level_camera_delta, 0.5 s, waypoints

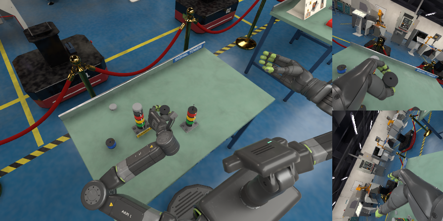R 337 408 472, -93 -7 35, 33 27 91, 96, tips 15 -12 123, 21 106 124, 4 106 125, -13 107 122, -28 104 102. L -2 713 478, 38 53 76, 89 1 -45, 42, tips 15 -18 124, 24 -75 125, 6 -75 125, -10 -43 56, -22 -42 51. Base. Camera 970, 1 83 56, 100 -1 0

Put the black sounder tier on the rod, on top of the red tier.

R501500500500500500500 L602501542499492500485t502474494i499511498m500513497r500500499l501501500 B500500500
